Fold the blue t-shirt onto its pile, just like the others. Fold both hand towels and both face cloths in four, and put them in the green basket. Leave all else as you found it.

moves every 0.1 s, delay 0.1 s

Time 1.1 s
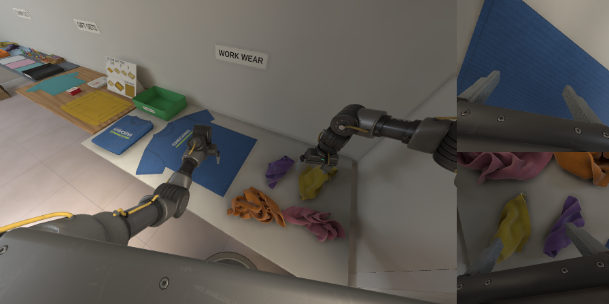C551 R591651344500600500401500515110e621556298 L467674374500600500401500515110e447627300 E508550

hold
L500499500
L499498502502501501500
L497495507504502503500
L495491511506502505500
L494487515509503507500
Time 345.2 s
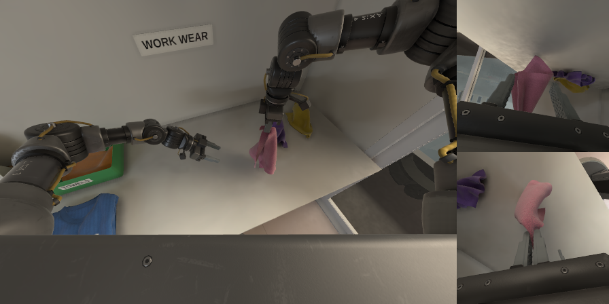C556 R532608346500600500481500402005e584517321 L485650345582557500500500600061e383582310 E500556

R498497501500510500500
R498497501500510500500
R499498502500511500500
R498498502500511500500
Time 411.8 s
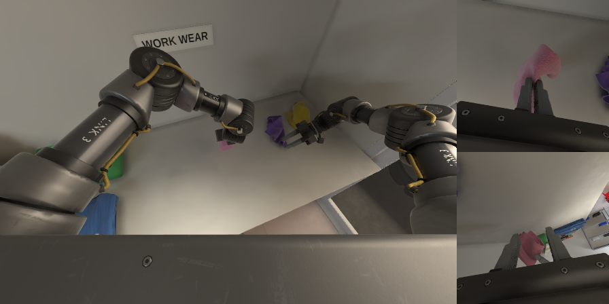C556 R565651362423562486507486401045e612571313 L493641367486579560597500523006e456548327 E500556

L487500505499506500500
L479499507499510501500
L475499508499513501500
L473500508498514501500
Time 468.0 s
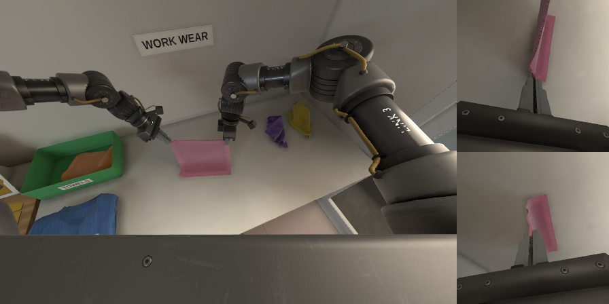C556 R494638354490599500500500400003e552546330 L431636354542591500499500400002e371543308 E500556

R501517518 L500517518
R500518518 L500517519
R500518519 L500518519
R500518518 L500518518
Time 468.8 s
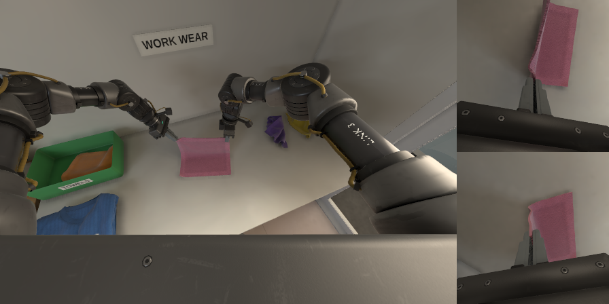C556 R494653369490599500500500400003e538559327 L431651369542591500499500400002e385554318 E500556

R499510510 L500510510
R500505505 L500505505
hold
hold
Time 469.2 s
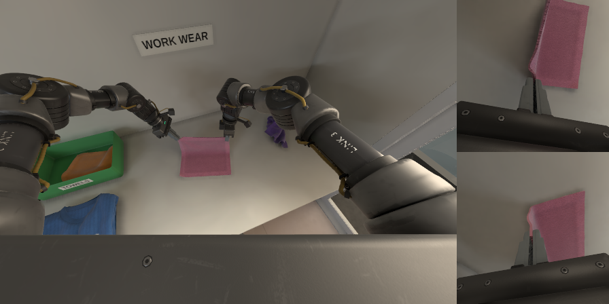C556 R494657373490599500500500400003e534562325 L431655373542591500500500400002e388557319 E500556

L500499500
R500500500
hold
hold
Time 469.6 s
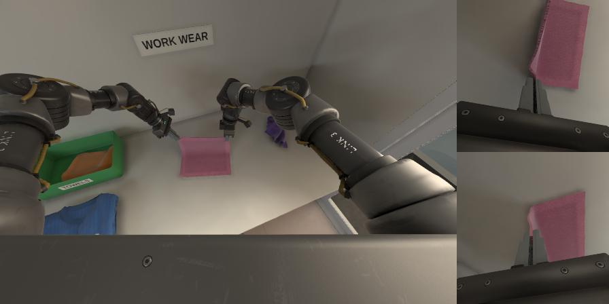C556 R494657373490599500500500400003e534562325 L431655373542591500500500400002e387557319 E500556

hold
R501500497501499500500 L500500495502499500500
R501501494503498500500 L500501489503499500500
R501501490506498500500 L500502483506499500500
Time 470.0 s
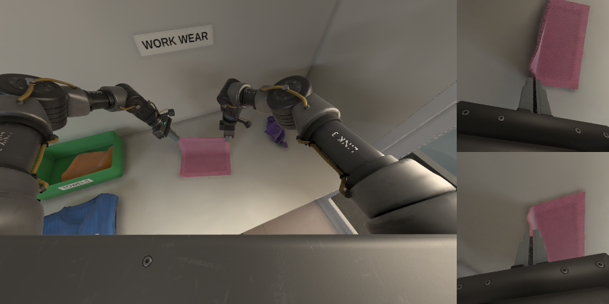C556 R494657372490599502501502400003e537562326 L431655371542591503501503400002e384556317 E500556

R500502487508498500500 L500503479507498500500
R501503486508498501500 L500504477508498500500e473499482
R501504485508498501500 L500505477508498500500e476501483
R501505485509498500500 L501506479509498500500e479503484
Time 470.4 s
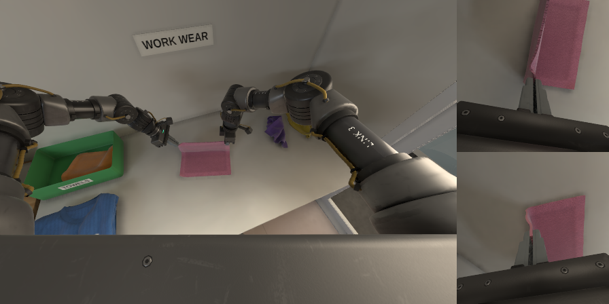C556 R494658366489599513504513401003e548560329 L431657363542590514503514401002e374556311 E500556

R502507484509498500500 L501508479509499501500e481506484
R502510482510499500500 L501510480510500501500e482510483
R502511481510500501500 L502511481511500500500e484513484
R502513480510500501500 L502513481511500500500e484518482
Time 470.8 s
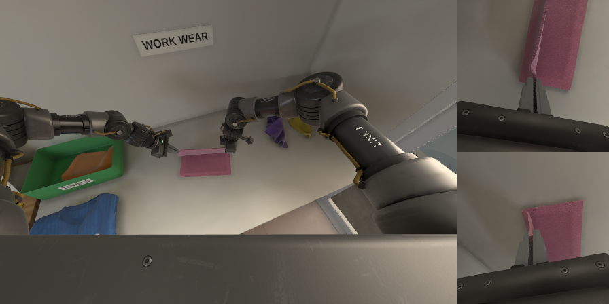C556 R495662359488596527505527404003e554562329 L432661354541587527504528404002e366560304 E500556

R502514481510500501500 L502514482510500500500e484522480
R502514482510500500500 L501514483510500500500e487523481
R502514483510500500500 L501515484510500500500
R501515484510500501500 L501516485510500501500
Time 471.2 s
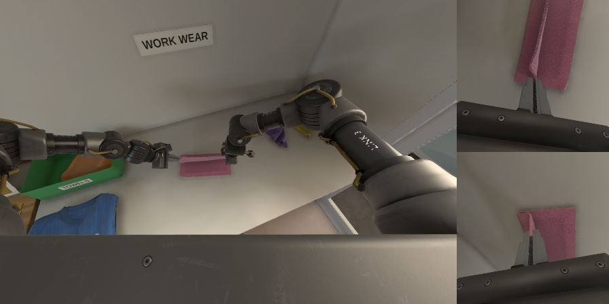C556 R496667352487591540505541409003e555568328 L432666347541583539504541409002e361569297 E500556

R501516485510500501500 L501517485510500501500
R501517486510500500500 L502517485510500500500
R501516487510500500500 L501516487510500500500
R501514489509500500500 L500514489510500501500
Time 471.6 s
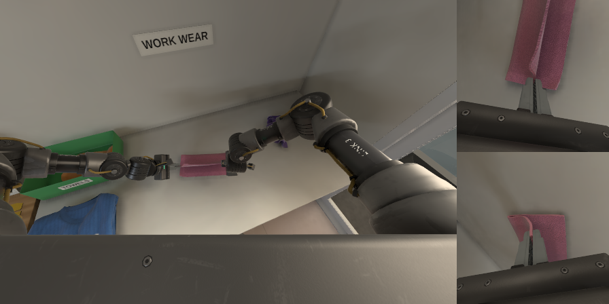C556 R496674346487584553504553416003e553576326 L433674341540577550504553415002e359578291 E500556

R501513490508500500500e502523493 L500513491508500501500
R501511492506500500500e504521493 L500511492506500500500
R502510493504500501500 L501510493505500500500
R501509494504500501500 L501509494504500500500
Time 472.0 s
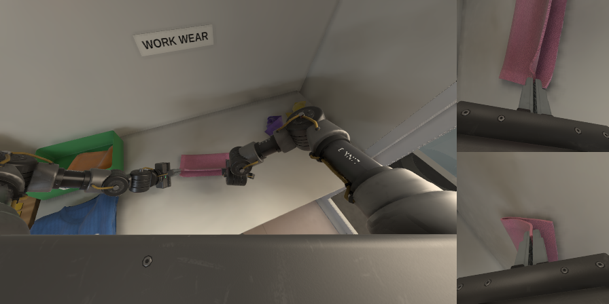C556 R496679342486579560504561421003e554584324 L433679338539572557503561421002e359585287 E500556

R501508495504500500500 L500508495504500500500
R500505497 L500506497e504506502
R500504498502500500500e502507497 L500505498502500500500e505502506
Re503506498 Le504500506
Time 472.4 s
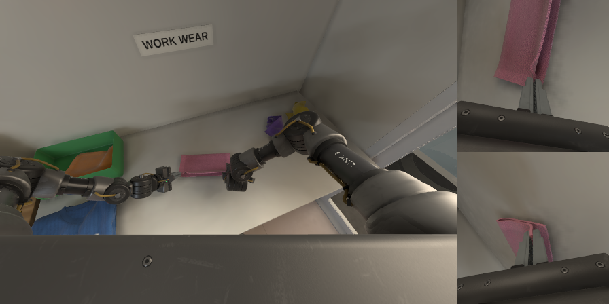C556 R496682341486577563504564423003e554587322 L433682336540570560503564423002e361587288 E500556

hold
hold
hold
hold
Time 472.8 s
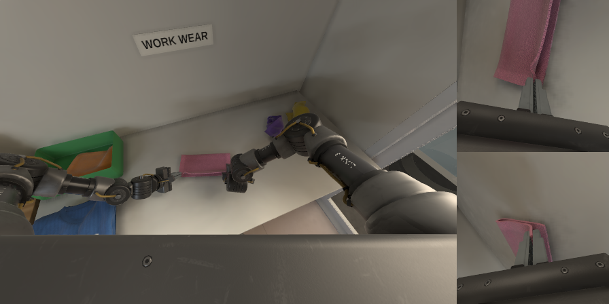C556 R496682341486576563504564423003e554588322 L433682336540570560503564423002e361587288 E500556

hold
R501499500500500500508 L500499500500500500510
R501498499500500500518 L500498499500499500518
R500498498 L500497498
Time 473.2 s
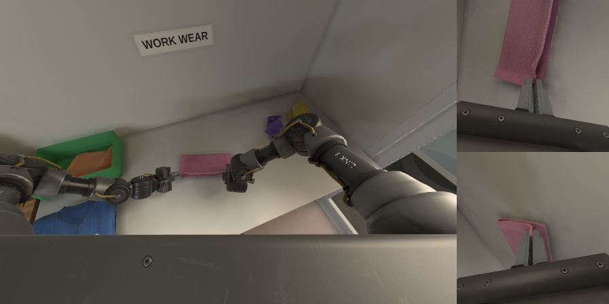C556 R496682340486576563504564423015e554587322 L433681336539570560504564423020e361587288 E500556

R500498497500500500508 L499498497499499499503
R501497494 L498498494497498498500
R502497491500500500503 L498497492495496497504
R503496489498500501500 L498495490494495497500
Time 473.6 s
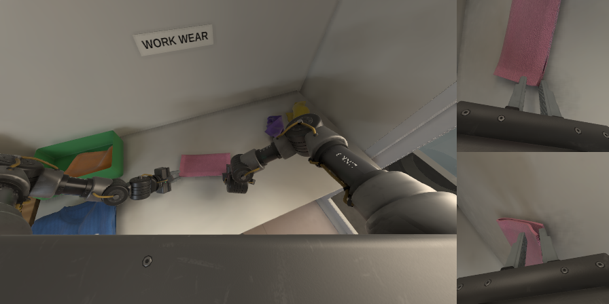C556 R497681338486576563504564423026e555588322 L432680334539571559508561421027e360586287 E500556

R503494488496499501504 L498493491492493497503
R503489490494499501500 L498490491489491497500
R503487491493499501500 L498487493488490497500
R503486495492500502500 L500486497488489497500
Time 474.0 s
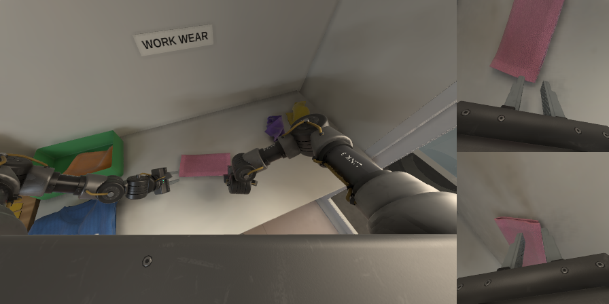C556 R498677334484581557504558419030e560587323 L431676330536577553520549415030e357580287 E500556

R505487499492502503504e514486506 L501486501488488498504
R509486503492503504500e518483506 L504486505488487499500
R514487504492503504500 L506486508489487499500
R519487506492503504500 L508486510489487499500
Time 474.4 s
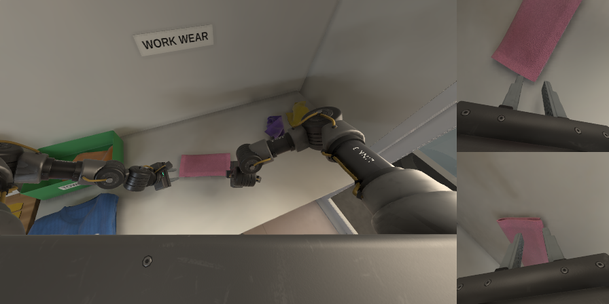C556 R502671334482586548498548412034e567581325 L432671332529584545537534413034e359574293 E500556

R522487507492503504504 L509486511488487499504
R524487508493503504500 L511488511488487499500
R525489509493503504500 L512490512488487499500
R525490509492503504500e534484496 L513492510488487500500
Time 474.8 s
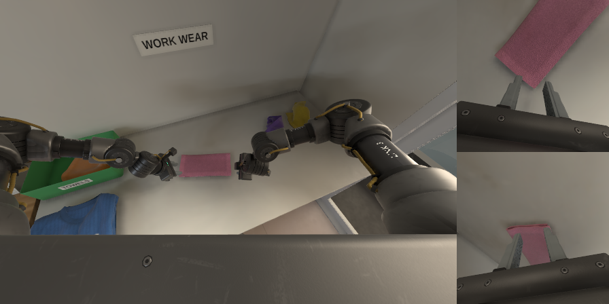C556 R511666337479589539492538408038e582575324 L436666336523591536553519418038e367567303 E500556

R526490510493503504503 L514494509489486500503
R525491510495503502500 L515497508491485500500
R525492509497502500500 L516499506492484501500
R525491510498502500500 L518499506493484501500
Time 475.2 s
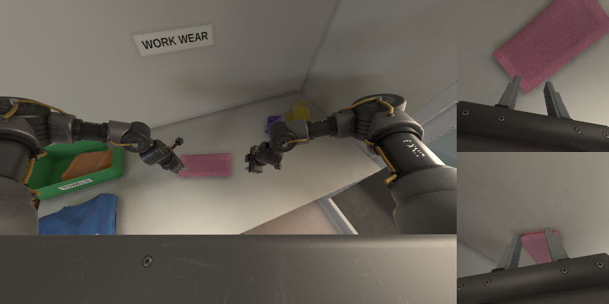C556 R522662341477592533487531406041e594570322 L442664340516595527570508429041e378564313 E500556

R526492511 L521500506494484501500
R527493511499501499500 L523501507494484502500
R528493512499501499503e519487493 L526501507494483502503
R528493513499502499500 L527501507494484502500
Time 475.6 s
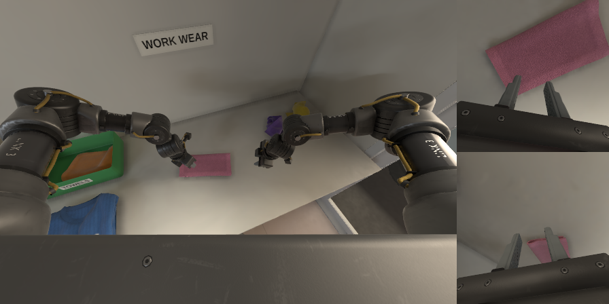C556 R533659346478592532485529405041e603565319 L452664343509597521584504447041e393564321 E500556

R529493514499502499500 L529501507495484501500
R530493514499502499500 L530501507495484501500
R531494514 L532501507494484502500
R532494516499501499500 L535501507494483502500
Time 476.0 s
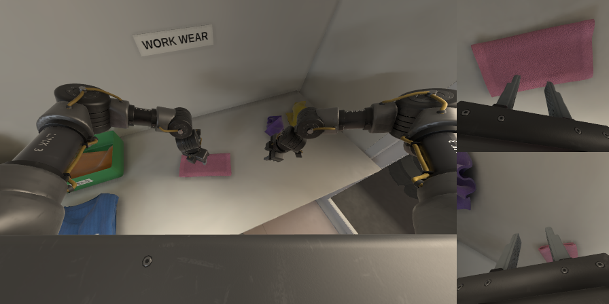C556 R546656352480593531483528405044e612562314 L465665346503599514594502467044e411566326 E500556

R533495517499502499500 L536502507494484502500
R533495517499502499500e515490491 L537503506494484501500
R533496517499502499503 L538504506495484501503
R534496518 L540504507495484502500
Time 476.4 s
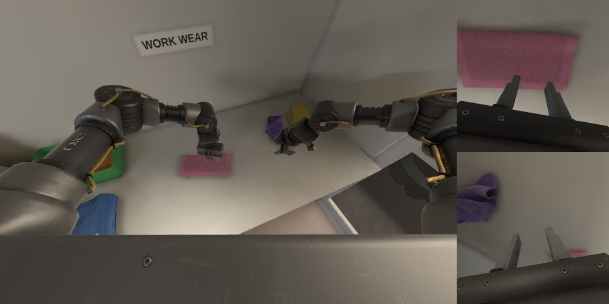C556 R559654359482594530481527405044e618558310 L480666348498600506600502491046e430570328 E500556

R532497516499501500500 L538504506495485502500
R522498511499501500500 L526502503497490501500
L510501501
R499499500
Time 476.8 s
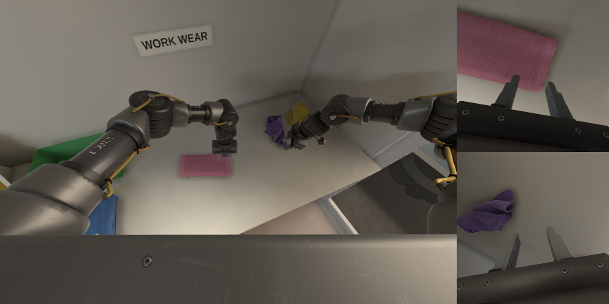C556 R568654364482594529480525405047e620557308 L490667350496600500600504505047e444572326 E500556

R497499499 L497500500
hold
hold
hold
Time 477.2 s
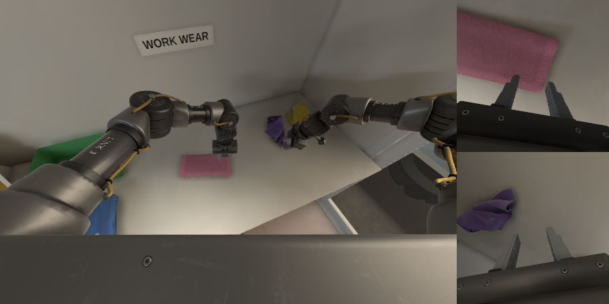C556 R568653364483594529480526405047e621558308 L491667350496600501600504505047e445572327 E500556

hold
L502506500
L505512500500501501496
L509519500499501503500
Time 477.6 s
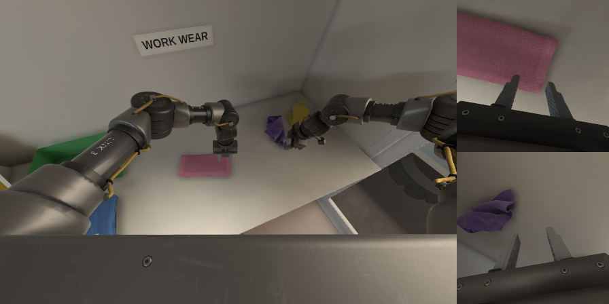C556 R569653364483594529480526405047e622558308 L492670350495600500600505504047e447573326 E500556

L512523500499500504494
L512524499500500505500
L509521500501501504500
L505517500500501503500
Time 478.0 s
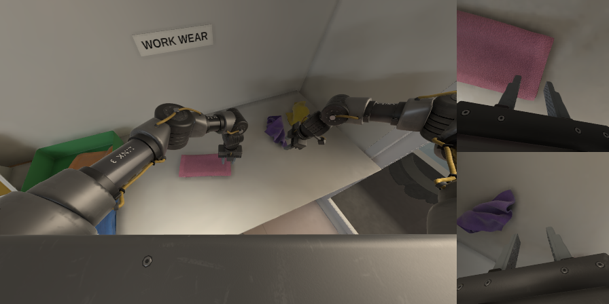C556 R568654364483594529480526405047e621558308 L496679350489599500599511504041e460580320 E500556

L501514500500500503500
L500512500
L500510500
L500508500
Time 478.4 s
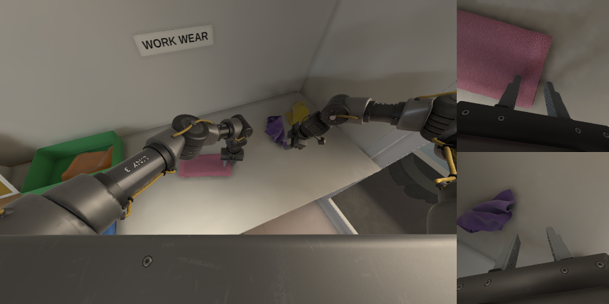C556 R568653364483594529480526405047e621558308 L497684350487599499599513504041e468584316 E500556

L500507500
L500505500
hold
L500503500
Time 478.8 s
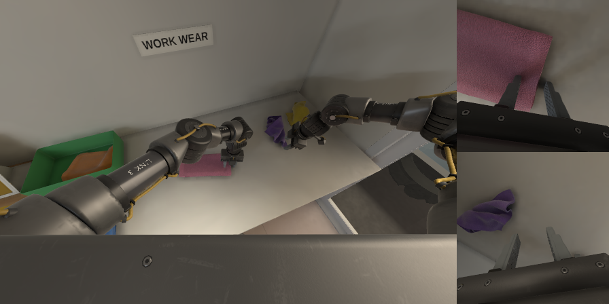C556 R568653364483594529480526405047e621558308 L497686350487599500599513504041e469585315 E500556

hold
hold
L498503500500500501493
L497503500500500502488
L496503500500500503500
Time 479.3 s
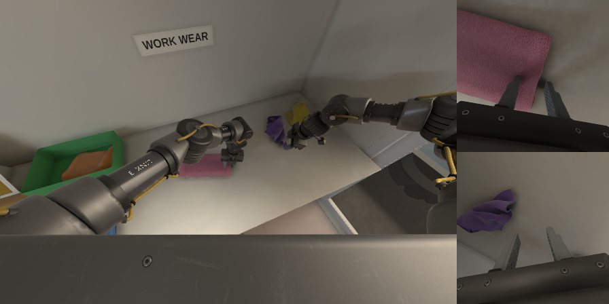C556 R568653364483594529480526405047e621558308 L497686350485599500599515504031e470586314 E500556

L496502500500500503500
L497502500500500502497
Le502506495
Le501509494
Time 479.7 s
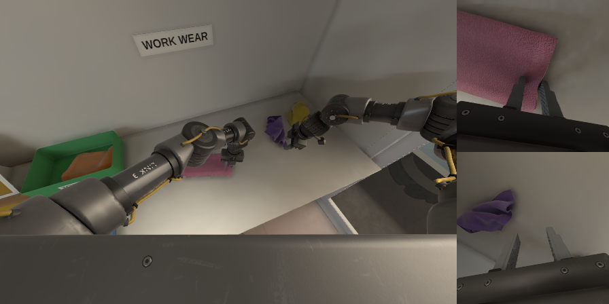C556 R568653364483594529480526405047e621558308 L496686350483599500598517504026e473587312 E500556

hold
Le499507496
hold
L497503499499500500503
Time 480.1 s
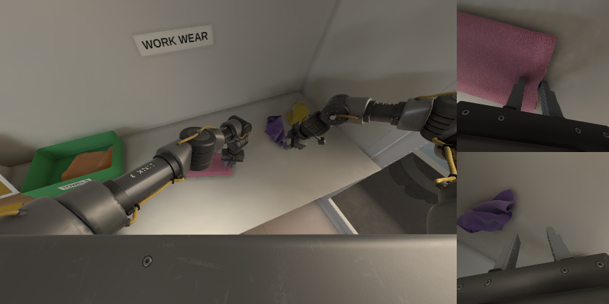C556 R568653364483594529480526405047e621557308 L496686350483599500598517504026e473589311 E500556

Le491505502
hold
Le485510502
L499503500500500500497
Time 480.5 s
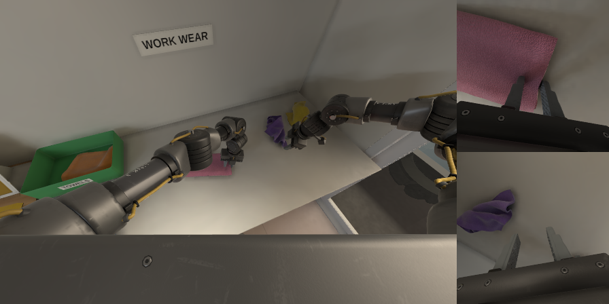C556 R568653364483594529480526405047e621557308 L496686350483599500598517503029e470591311 E500556

Le485513500
Le485515499
Le485516497
Le487516495
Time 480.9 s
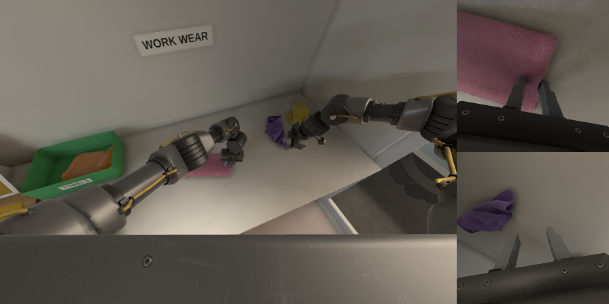C556 R568653364483594529480526405047e621558308 L496686350483599500598517503027e465596311 E500556

Le488518493
Le489520492
Le490521490
L498502500500500500495e492520489
